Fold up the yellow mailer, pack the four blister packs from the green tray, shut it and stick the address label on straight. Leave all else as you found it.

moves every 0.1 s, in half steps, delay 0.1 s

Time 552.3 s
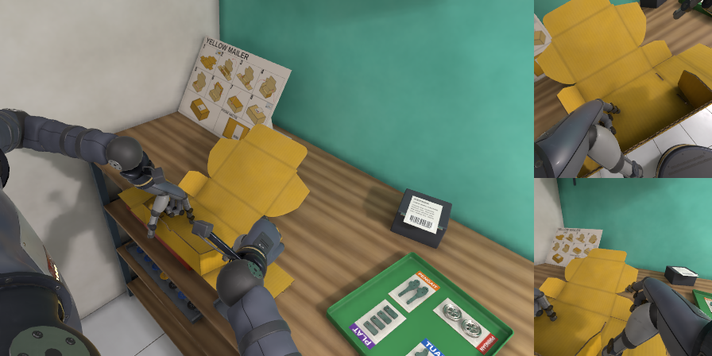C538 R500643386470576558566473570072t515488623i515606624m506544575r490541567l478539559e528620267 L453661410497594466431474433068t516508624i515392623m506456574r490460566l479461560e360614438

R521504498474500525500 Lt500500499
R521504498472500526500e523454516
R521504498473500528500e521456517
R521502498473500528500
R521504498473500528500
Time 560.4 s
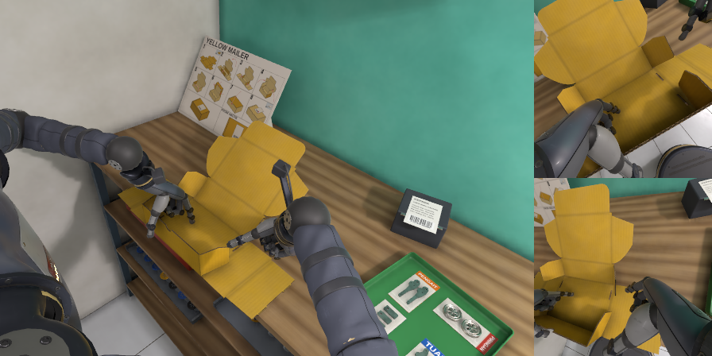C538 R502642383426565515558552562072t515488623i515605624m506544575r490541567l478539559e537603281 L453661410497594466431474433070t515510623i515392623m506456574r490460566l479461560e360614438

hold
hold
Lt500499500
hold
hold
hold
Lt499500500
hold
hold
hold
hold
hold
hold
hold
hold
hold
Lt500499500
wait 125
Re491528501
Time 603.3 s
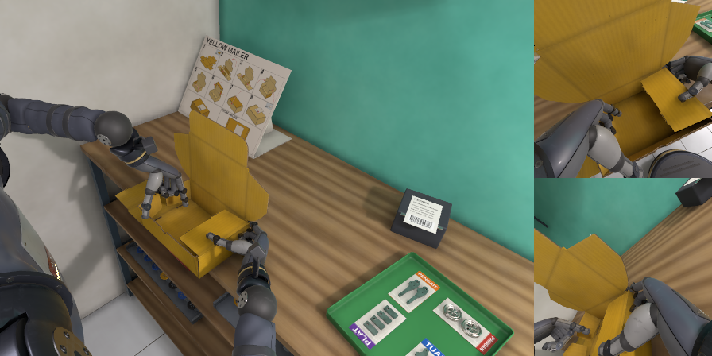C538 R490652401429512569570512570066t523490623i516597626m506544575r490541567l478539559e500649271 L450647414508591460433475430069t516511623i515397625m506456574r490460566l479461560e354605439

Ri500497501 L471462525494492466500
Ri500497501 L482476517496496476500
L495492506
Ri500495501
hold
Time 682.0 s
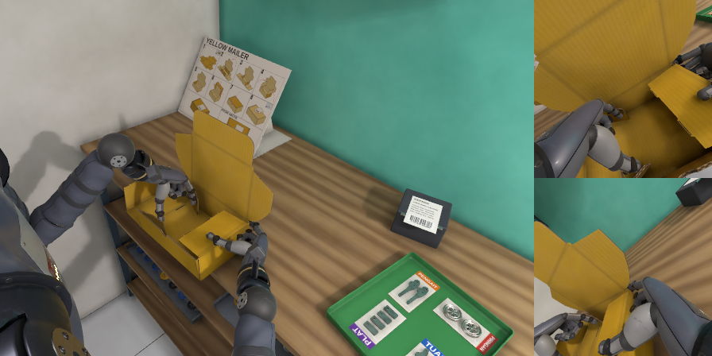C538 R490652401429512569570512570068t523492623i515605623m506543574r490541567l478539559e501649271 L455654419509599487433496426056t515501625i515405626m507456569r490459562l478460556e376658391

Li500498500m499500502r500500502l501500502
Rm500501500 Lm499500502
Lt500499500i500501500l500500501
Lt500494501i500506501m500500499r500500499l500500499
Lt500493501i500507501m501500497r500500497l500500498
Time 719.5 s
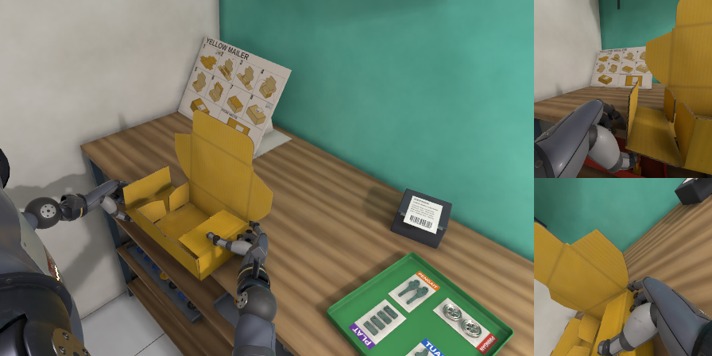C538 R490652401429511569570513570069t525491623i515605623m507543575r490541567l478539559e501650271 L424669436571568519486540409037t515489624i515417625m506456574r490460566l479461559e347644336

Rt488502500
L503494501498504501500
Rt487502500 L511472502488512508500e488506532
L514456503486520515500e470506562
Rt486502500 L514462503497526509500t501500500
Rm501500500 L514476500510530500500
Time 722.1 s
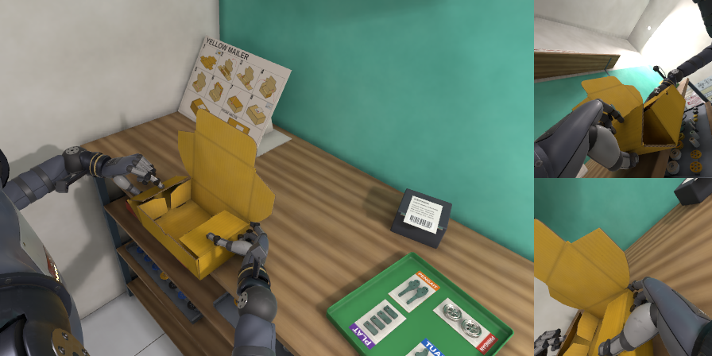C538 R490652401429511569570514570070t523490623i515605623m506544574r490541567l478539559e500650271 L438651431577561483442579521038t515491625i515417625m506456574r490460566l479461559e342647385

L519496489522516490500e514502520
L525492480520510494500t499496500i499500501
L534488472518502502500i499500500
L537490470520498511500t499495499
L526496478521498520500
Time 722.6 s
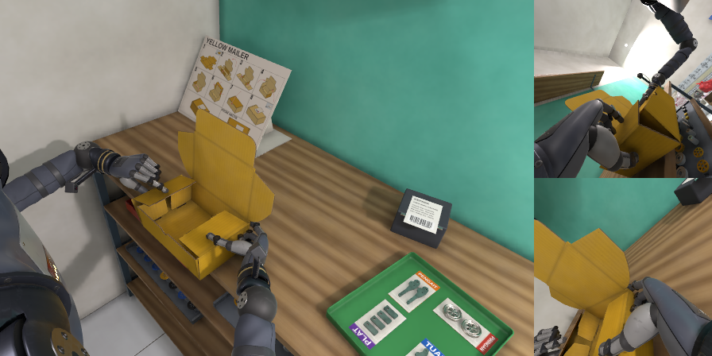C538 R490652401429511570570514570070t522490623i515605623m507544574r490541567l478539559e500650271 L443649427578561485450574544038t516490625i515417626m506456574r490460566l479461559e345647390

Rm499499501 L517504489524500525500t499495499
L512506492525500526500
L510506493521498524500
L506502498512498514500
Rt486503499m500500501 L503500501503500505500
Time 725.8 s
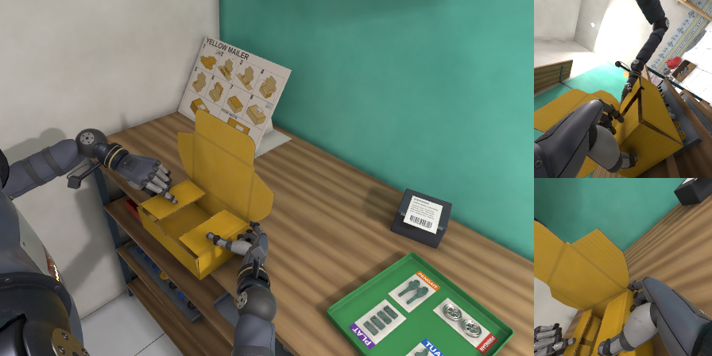C538 R490652401429511570570514570069t523490623i515605623m506544574r490541567l478539559e500650271 L448650423561579503435549558037t515489624i515417625m506456574r490460566l479461559e340641398

Lt500498501
hold
hold
Rt484503499m500499500
Rm500499500
Rt485503499m500499500 Lt500497499
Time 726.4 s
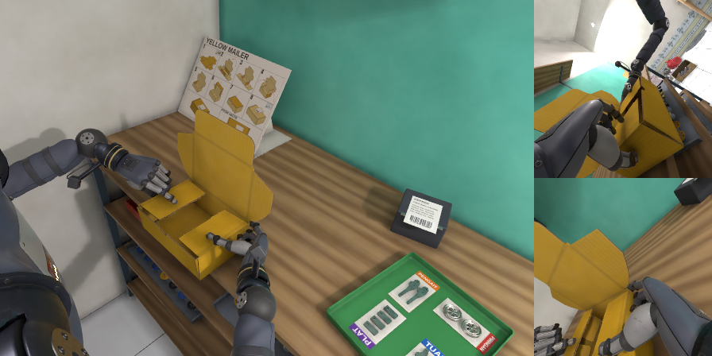C538 R490652401429511570571514570069t523490623i515605623m506544574r490541567l478539559e500650271 L448650423561579503435549558038t515490625i515417625m506456574r490460566l479461559e340641398

Rt484503500m500501500
Rt485504500 Lt499497499
Rt487504500
Rt487504500m500500501 Li499500500
Lt500497500
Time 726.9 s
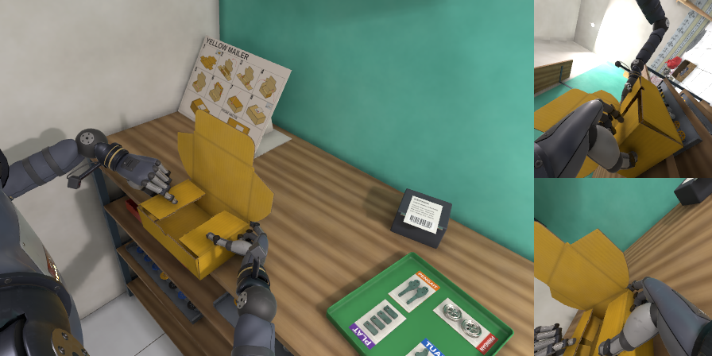C538 R490652401429511570570514570069t523491623i515605623m506544574r490541567l478539559e500650271 L448650423561579503435549558037t515489624i515417625m506456574r490460566l479461559e340641398

Rt487503500
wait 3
Rt486503500
hold
hold
Rm500499501 Lt500497501
hold
hold
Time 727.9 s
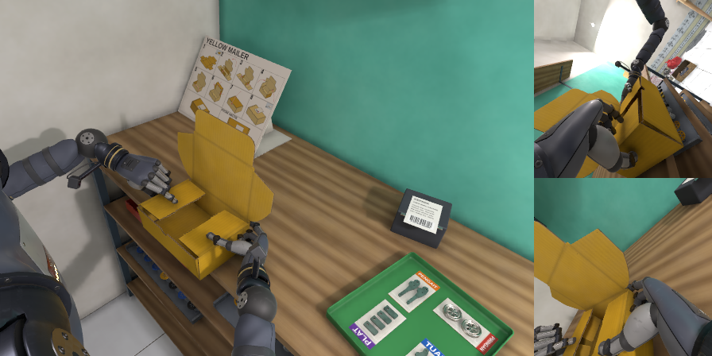C538 R490652401429511569570513570069t523491623i515605623m506543574r490541567l478539559e500650271 L448650423561579503435549558037t515489625i514417625m506456574r490460566l479461559e340641398

Lt500497500
hold
hold
Rt485503500
Rm500501500 Lt501498499
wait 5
Rm500500501 Lt501498500
hold
hold
hold
Lt500499501
hold
hold
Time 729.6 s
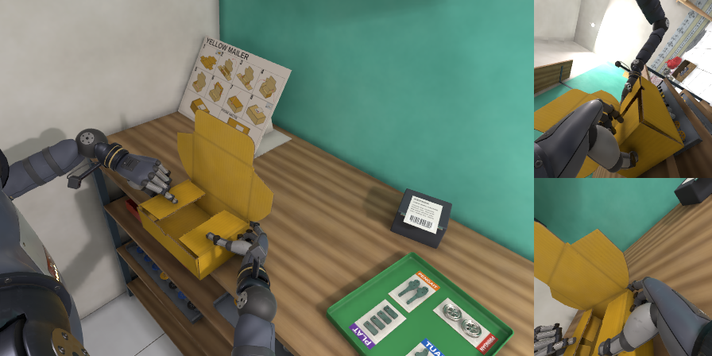C538 R490652401429511570570514570069t523490623i515605623m506544574r490541567l478539559e500650271 L448650423561579503435549558038t516490624i514417625m506456574r490460566l479461559e340641398

hold
Lt500497500
hold
hold
Rm500499501
Lt501497499
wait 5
Rm500501500
hold
hold
hold
hold
Lt500497501
hold
Rm500499500
hold
hold
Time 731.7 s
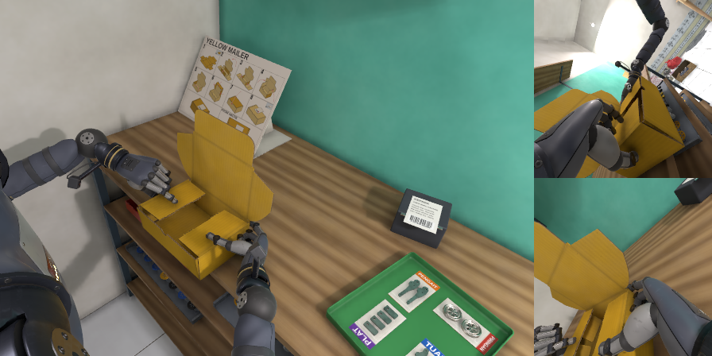C538 R490652401429511569570514570069t523490623i515605623m506543574r490541567l478539559e500650271 L448650423561579503435549558037t516489625i514417625m506456574r490460566l479461559e340641398

hold
hold
Lt500498499
hold
hold
hold
Rm500501500
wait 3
Rt486503499
hold
Rt488502499m500500501
Rt489502500 Lt500497500
Rt490502500
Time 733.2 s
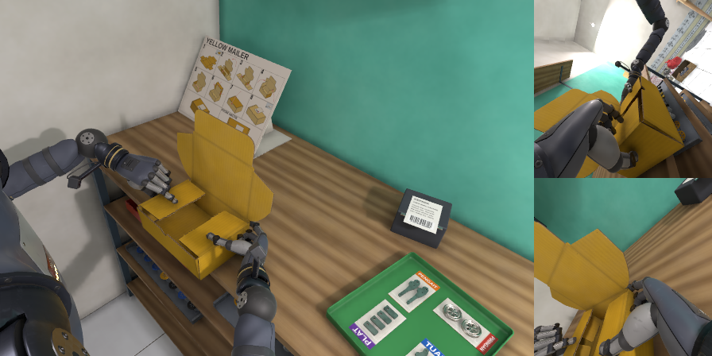C538 R490652401429511569570514570069t522491623i515605623m506544574r490541567l478539559e500650271 L448650423561579502435549558037t516489624i514417625m506456574r490460566l479461559e340641398

Rt490502500m500500501
Rt488502500
Rt487502500
hold
Rt486502500 Lt500497501
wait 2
Rt486502500
Rt485502500
hold
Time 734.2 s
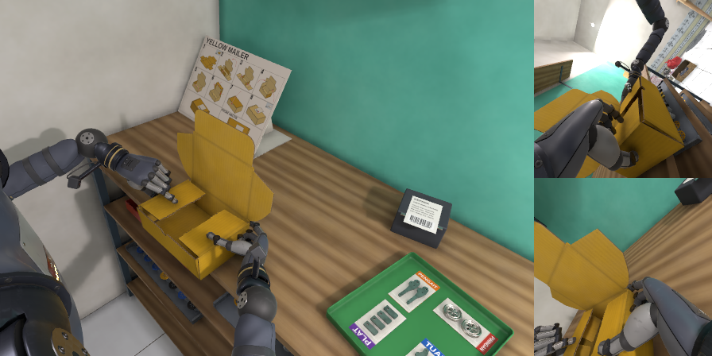C538 R490652401429511569570514570069t523490623i515605623m506544574r490541567l478539559e500650271 L448650423561579503435549558037t516489625i514417625m506456574r490460566l479461559e340641398

Lt500498499
Rm500499501
Rt485503500
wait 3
Rt485503499
Rm500501500
Lt499498500
Rt488503500
Rt489502500
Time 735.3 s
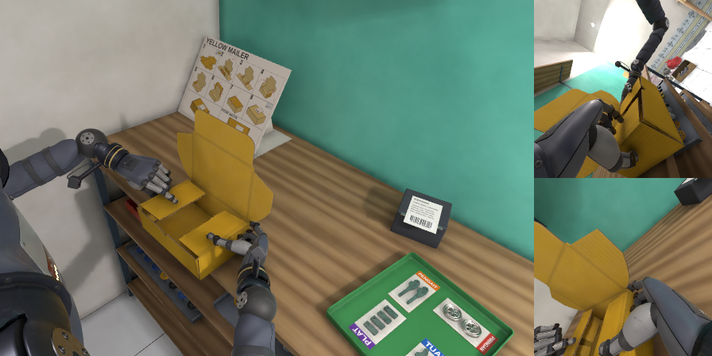C538 R490652401429511570570514570069t522491623i515605623m506544574r490541567l478539559e500650271 L448650423561579502435549558037t516489624i514417625m506456574r490460566l479461559e340641398

hold
Rt487502500
Rt486502500
hold
Rt485503500 Lt500497500
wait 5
Rt485503499
hold
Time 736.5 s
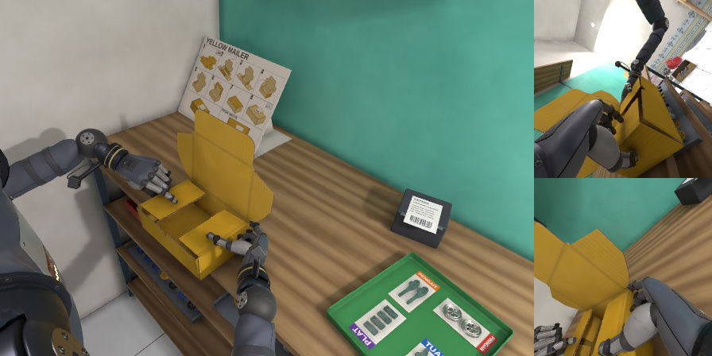C538 R490652401429511569570514570069t523491623i515605623m506544574r490541567l478539559e500650271 L448650423561579503435549558037t515489624i514417625m506456574r490460566l479461559e340641398

hold
Rt486502500 Lt501497500
Rm500500501
Rt485502500
Rt484502499 Lt501497501
hold
hold
Rt485502500 Lt500498500
Rm499500500
Rt484502500
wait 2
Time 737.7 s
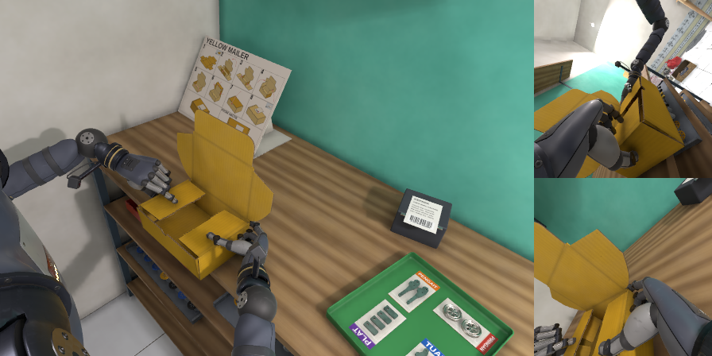C538 R490652401429511569570514570069t522490623i515605623m505544574r490541567l478539559e500650271 L448650423561579503435549558037t516489625i514417625m506456574r490460566l479461559e340641398

Lt500498499
hold
hold
Rm501500501
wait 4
Rt486503499
hold
Rt488503499
Rt487503499
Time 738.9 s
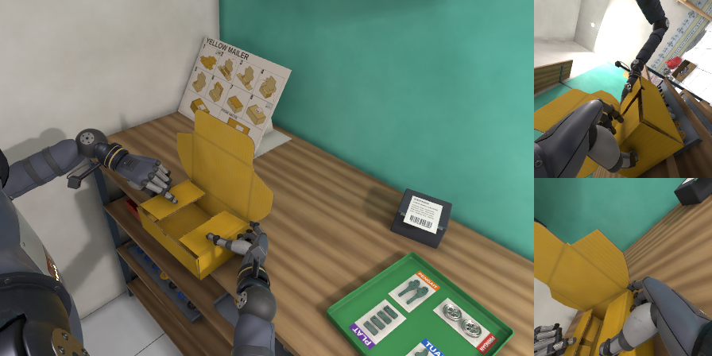C538 R490652401429511570570514570069t521490623i515605623m506543574r490541567l478539559e500650271 L448650423561579503435549558037t516489624i514417625m506456574r490460566l479461559e340641398

Rt488503500
Rt489503500
Rt490502500
Rt489502500 Lt500498501
Rt492501500
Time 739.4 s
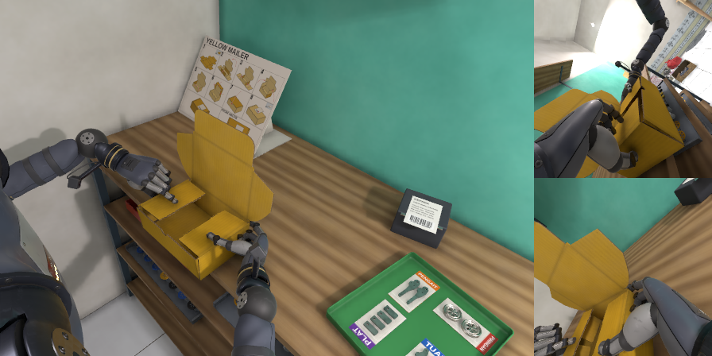C538 R490652401429511570570513570068t524491623i515605623m506543574r490541567l478539559e500650271 L448650423561579503435549558037t516489624i514417625m506456574r490460566l479461559e340641398

Rt490501500
hold
hold
Rt488502500
hold
Rt487502500m499500500 Lt500498499
hold
hold
Rt486502500
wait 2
Rt485502500m501500500 L503504501510500510500i501504500
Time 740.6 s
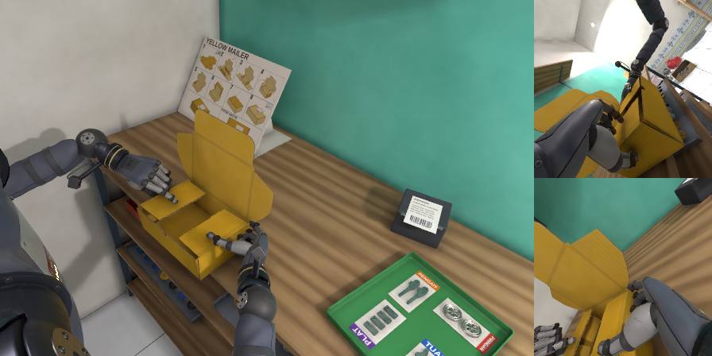C538 R490652401429511569570513570069t524491623i515605623m505543574r490541567l478539559e500649271 L448650423561579502435549558037t516489624i514417625m506456574r490460566l479461559e340641398

L504510499519502521500t499499500i500512500
L507512500521502524500i500509500
Rt485503500 L506514501521502524500t500487499i501510499m500500499r500499499l500500499
Rt485503500 L504516502522500526500t500491500i501502500m500500498r500499498l500499498
L504516502524500527500t500489499i501505499m500500497
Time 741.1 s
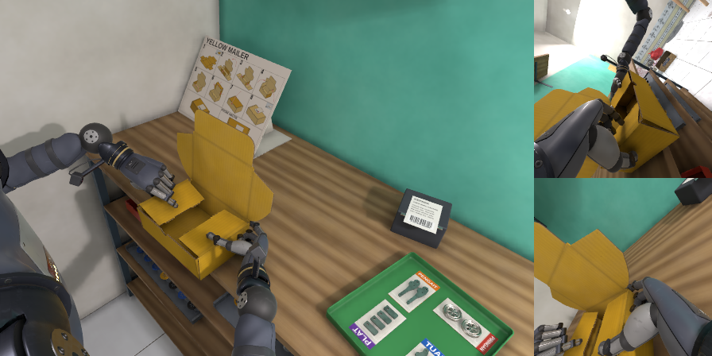C538 R490652401429511569570513570069t523491623i515605623m506543574r490541567l478539559e500650271 L448653424545588516428525565030t515485624i515424625m506456574r490460565l479461559e340634408

Rt484503499 L506516501524500527500t501492500i501505500
Rt485503500 L503518501524500527500i501507499
Rt485503500 L503518501524500527500t501493499i500506499r500500499
Rt486503500 L503518501522500526500t501491499i500507499l500500499
L503516501521500524500t501491499m500500499
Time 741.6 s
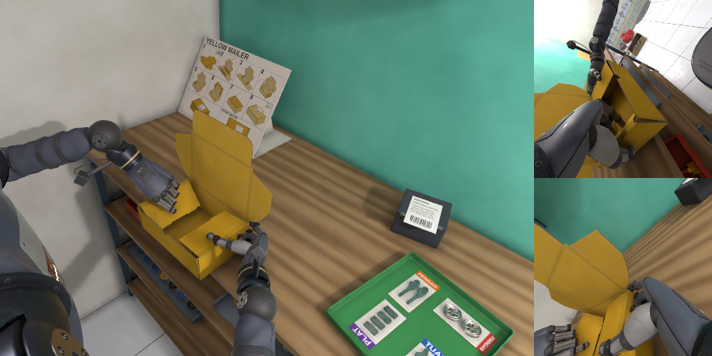C538 R490652401429511569570514570069t522490623i515605623m506543574r490541567l478539559e500650271 L448657424522590537426491567020t515479624i515430624m506456571r490459563l479460558e347631419

Rm500500501 L501516502519500521500t501490499i501506500r500500499
L503512501512500514500t501489498i501506499m500500499
Rt485503499 L502506499t501488498i501508499m500500499r499500498l500500499
Lt502487497i501508498m500500498r499499498l500500498
Rt486503499 Lt502486497i501508498m500500497r500499498
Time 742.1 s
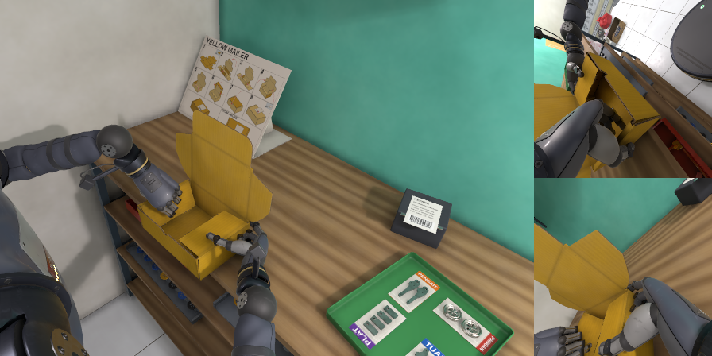C538 R490652401429512569570514570069t522491623i515605623m506543574r490541567l478539559e500650271 L447659425511587548428474564013t515474624i516435624m506457570r490459562l478460556e351631422

Rt488502500 Lt502488498i501507499m500500497r500499497l501499498
Rm499501501 Lt501492499i500503500m500500497l501499498
Lt502494499i500501500r500499497l501499498
Rt486502499 Lt501496499i499499500m500499499
Lt502497499i500498500m500499501r500500501
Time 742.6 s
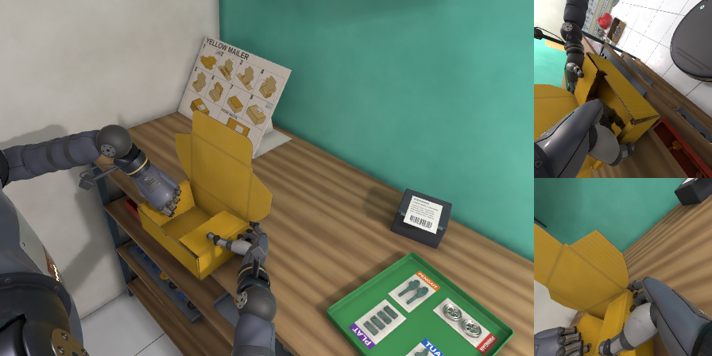C538 R490652401429512569570514570069t523491623i515605623m506544574r490541567l478539559e500650271 L447659425511587548428474564012t516474624i516436625m506457565r490458558l479459553e351631422

Lt501498500m500500502l500501501
Rt487501500 Lt500498500i500498501m500500503r500501503l500501502
Rt486501500 L503502501t500496499i500501500m500500503r500501503l500501503
Rm501500500 L501502502t501484496i502513497
L499502503t502473491i504525491r499500500l501500500
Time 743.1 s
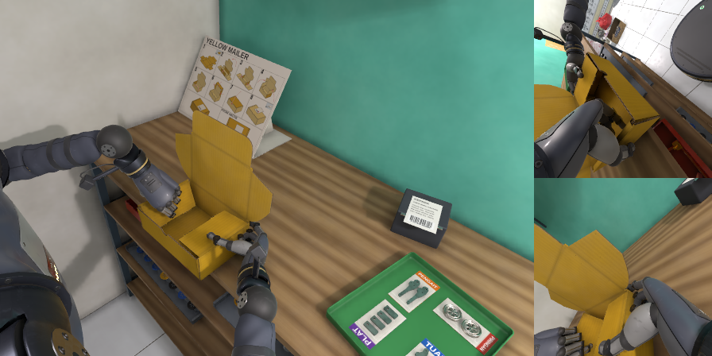C538 R490652401429511569570514570069t523491623i515605623m506544574r490541567l478539559e500650271 L447659425511587547428474565015t516475624i515433625m507456568r490459561l479460555e351631422

L499500503t503473491m500500499r500499498l500499499
Rt485503499 L499500503t503472490i504523491m500500498l500499498
L498500504t502472490i504524491r500499498
Rm500499501 L498502504t502472489i504525490m500500497r500499498l500500498
Rt487502500 L498502504t501471488i503527488
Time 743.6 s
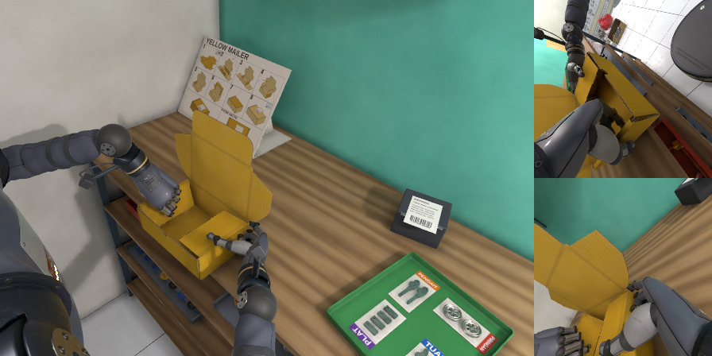C538 R490652401429511569570514570068t522492623i515605623m506544574r490541567l478539559e500650271 L447659425512588547428475565009t518471624i519436625m507456567r490458559l478459554e350631422

L493504505i498529487m500499498r500500498
Rt486502500m500500499 Lt497468487i496529486
L497502507t503469487i504529487
Lt504468486i505530486l501499500
Lt505467485
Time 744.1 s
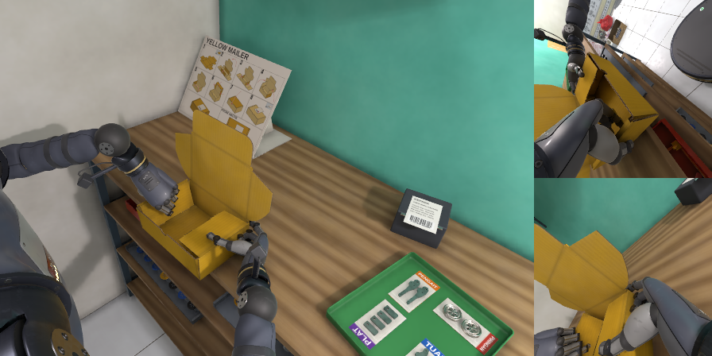C538 R490652401429511569570514570069t522491623i515605623m506543574r490541567l478539559e500650271 L446659426512588546428475565008t516470624i515437624m507455564r490458557l478459552e349630422

Li505532485
Lt504466484i506532485
Lt504468485i506531485m500500499l500500499
Lt503474489i503523490m500500498r500499499
Lt503477491i501509496
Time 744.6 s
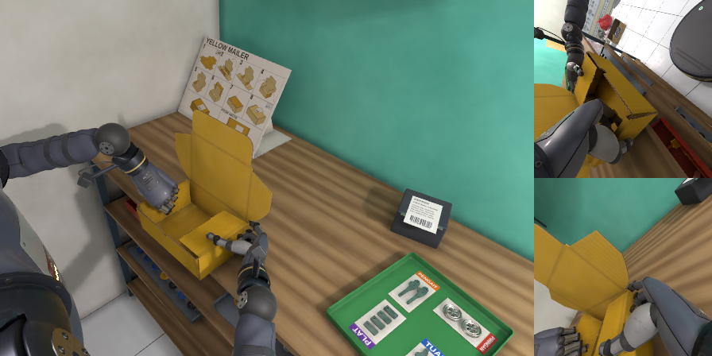C538 R490652401429511569570514570069t522491623i515605623m506543574r490541567l478539559e500650271 L445659426511588547428474565000t517466623i517447622m507454564r490458557l479459552e349630422

Lt503475489i501511495
Li500512494
Rt485503499 Lt503469486i503518492
Lt504465483i504522490
Lt505462480i505525487
Rt487502500 Lt505460478i505527484
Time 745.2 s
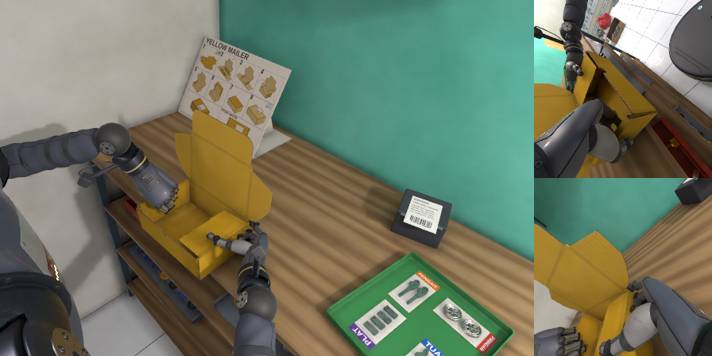C538 R490652401429511569570514570068t521491623i515605623m506543574r490541567l478539559e500649271 L445659426511587547428474565000t517466623i517447622m506454564r490457556l478459551e350630422

hold
Rt486502500m499501501 Lt506460477
hold
L504504499497500495500
L506508498490500490500
Rm501500500 L505512497485500486500i505525485
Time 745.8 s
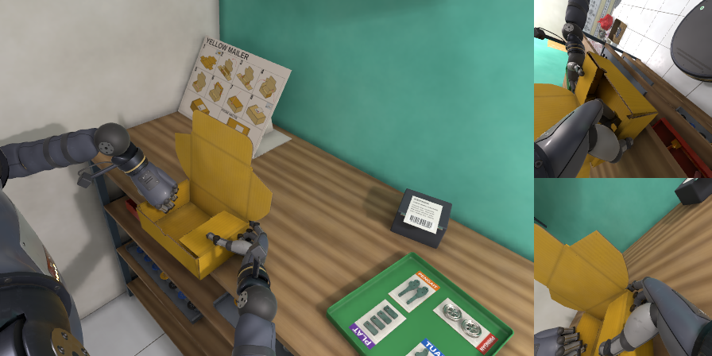C538 R490652401429511569570514570069t522491623i515605623m506544574r490541567l478539559e501649271 L446659426513588546428476565000t517466623i517448622m506454563r490457556l478459551e349630422

L507518495485502486500
Rm501499500 L507522495485502486500i505522487
L505524497485502486500t504458478i506525483
L505526497487500487500e481512472
L503530498487500487500e482514471
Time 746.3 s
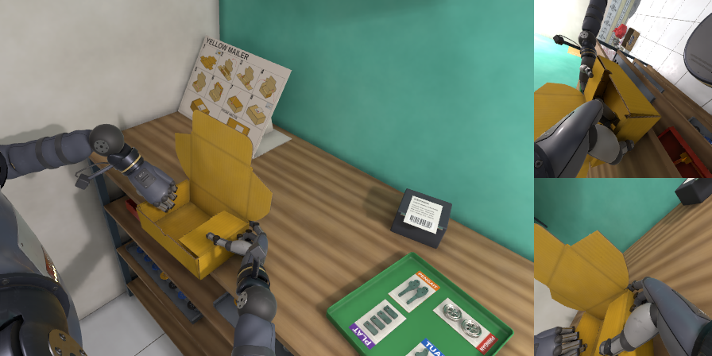C538 R490652401429511569570513570068t522492623i515605623m507543574r490541567l478539559e501649271 L446660426523590538426491567002t516471624i518453621m506453562r490457556l478459551e344629418

L503528498485502489500i505522485e485512474
Rm499500500 Li505521485
hold
hold
hold
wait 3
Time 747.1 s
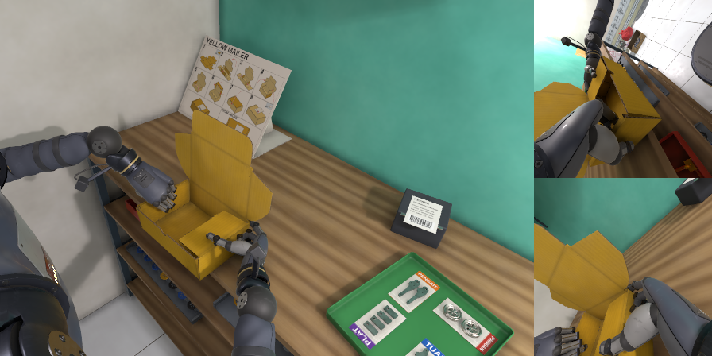C538 R490652401429511569570513570067t521492623i515605623m506543574r490541567l478539559e501649271 L447660425527590535425497566003t515472624i518455620m506453563r490457556l478459551e342630415

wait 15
Rt487501499
hold
hold
hold
Rm501501500
hold
Rt488501499
hold
hold
Rm499499500
hold
Rt487500500
hold
hold
hold
hold
hold
hold
Rt487502499
hold
hold
Rt488502500
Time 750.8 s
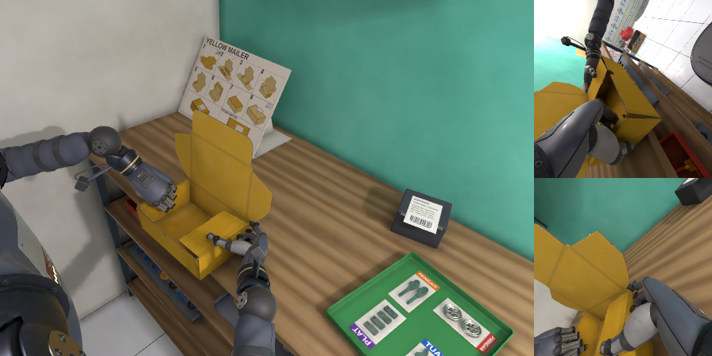C538 R490652401429511569570513570067t522492623i515605623m506543574r490541567l478539559e501649271 L447660425527590535425497566003t515472624i518455620m506453563r490457556l478459551e342630415

Rm501501500
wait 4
Rt487502499m499500500
Rt487501499
Rt487501499
Rt488502500
hold
hold
Rt487502500
hold
hold
Rt487502499
hold
hold
Rt490502500
hold
Rt489502500m501499501
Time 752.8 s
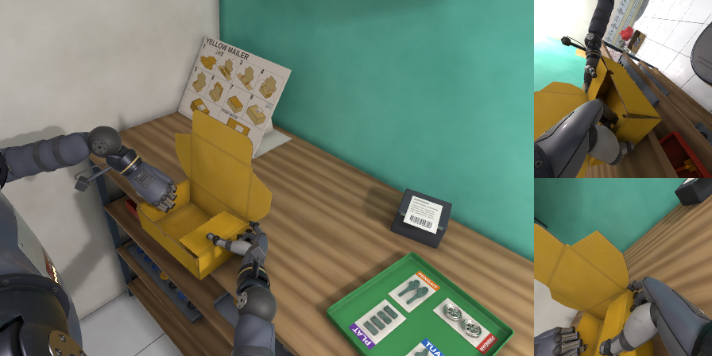C538 R490652401429511569570513570068t522492623i515605623m506544574r490541567l478539559e501649271 L447660425527590535425497566003t515472624i518455620m506453563r490457556l478459551e342630415

Rt488502500
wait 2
Rt487502499m499501500
Lt505459482i504517488m500502500
Rm499501499 L503524498494504499500t501482495i501508496m500501500
Rt489501500 L503520498498502504500t500501500i500499500m500500501
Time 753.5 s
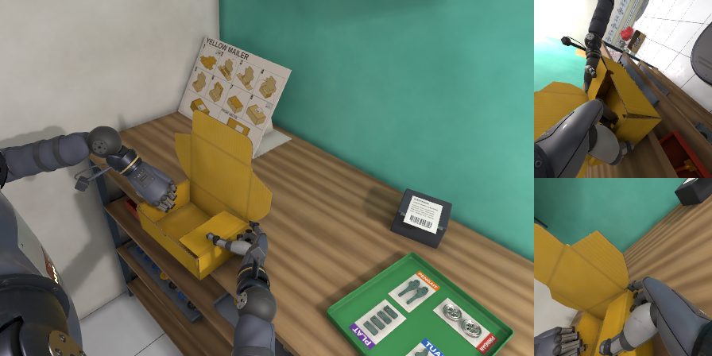C538 R490652400429511569570513570067t522493623i515605623m506544574r490541567l478539559e500649271 L447660425527590535425497566003t515472624i518455620m506452563r490457556l478459551e342630416

L504516499499502506500t500502500i499498500
L503508501502502506500t501502499i496497500
Rt487503500m501499501 L501502502503502505500t501502499i498496500
L501500502504500502500t501506500i498484504m500500502r500500503l500500502
L503500501501500502500t501513500i498473505m500502504r500502506l500501503
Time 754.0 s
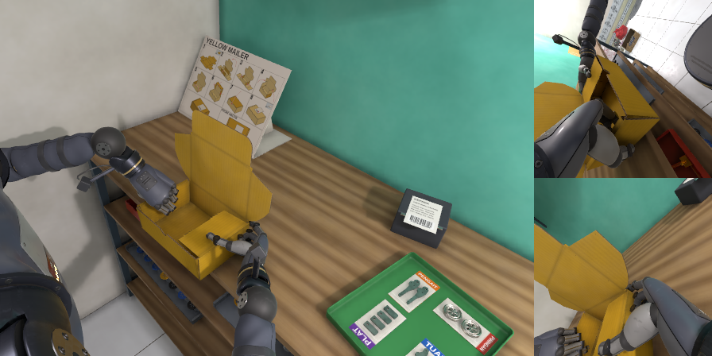C538 R490652401429511569570513570069t523490623i515605623m506544574r490541567l478539559e500650271 L447661425522590537426491567009t515477624i518452620m506452564r490457556l478459551e344630417

Rt486503500 L503502498t500513500i498472504m500504506r500501504
Lt500508500i499481502m500502505r500503504l501502505
L503502501i499490501m500501505r500501505l500501503
L503502501m500501504l500500503
Rm499501500 L503502498t500499500m500501503r500500502l500500502
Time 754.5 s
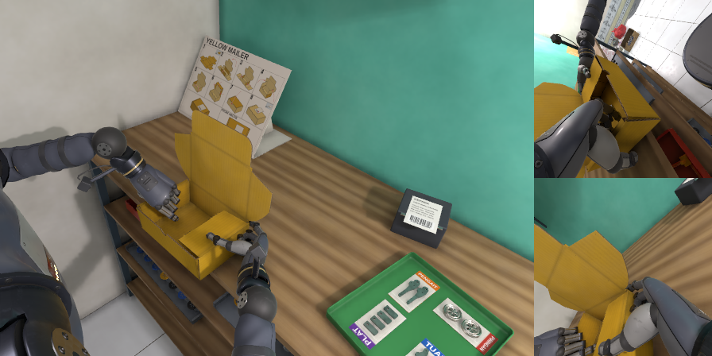C538 R490652401429511569570513570069t523490623i515605623m507543574r490541567l478539559e500649271 L447661425521590537426490567037t515490624i515419625m506456571r490460563l479461557e345631418

L503502498i500499500r500500501
Rt486503500 L504504499m500500501
L503508501l501500501
L502514499
L502522499
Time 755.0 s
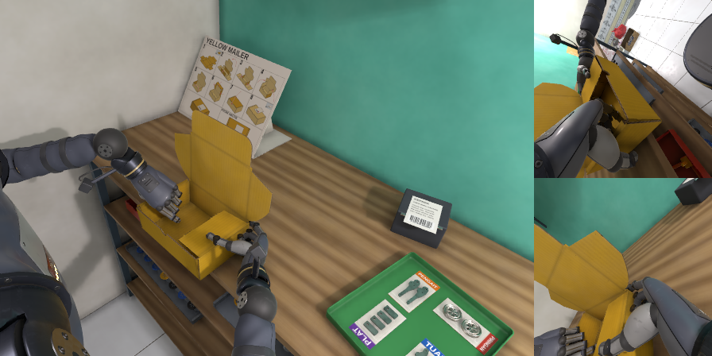C538 R490652401429511569570514570070t523490623i515605623m506544574r490541567l478539559e500650271 L448662424522590538426490567037t515489624i515417626m506457574r490460566l479461559e346631417

Rt486503500m501500500 L501528502
R504508499492498506500m501499500 L501528502
R511500498480496516500t486502499
R520494494477494520500
R529492485481494515500t493501499 Lt502498501i502498501
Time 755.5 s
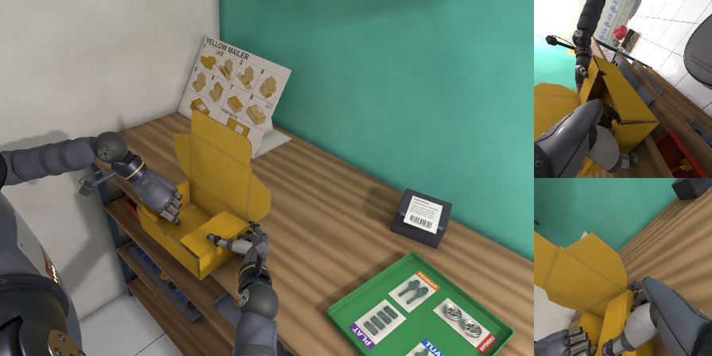C538 R490651400427512567567526569067t513493623i515605623m507543574r490541567l478539559e502649271 L448663424523590536427491567038t514491624i514418625m506457574r490460566l479461559e345632417

R542494473487494506500
R555500463496494498500t499501500
R563504457501492494500t500501500 Lt502497500
R564502456500492493500t501500500 Li502497500
R564500456500494493500t503498501 Lt502496500
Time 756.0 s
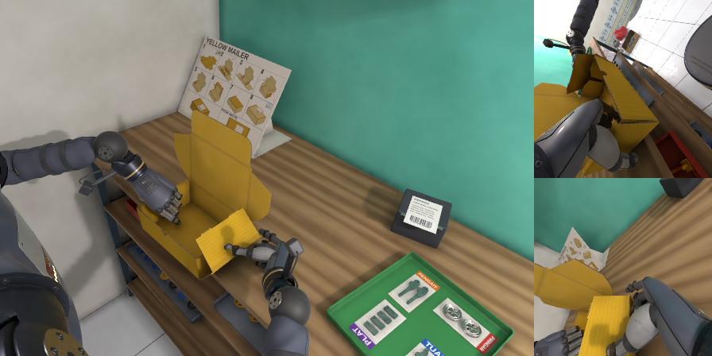C538 R503650390422515561562532571067t510493622i515605623m507543574r490541567l478539559e510641263 L448663424523590536427492568038t514490624i514419626m506457574r490460566l479461559e345631417

R560504457500494493500t504496501 Li503497500
R540504470t504496500 Li503497500
R518502490502498499500 L501526502
Rt501499500 Li503497501
Li503497501
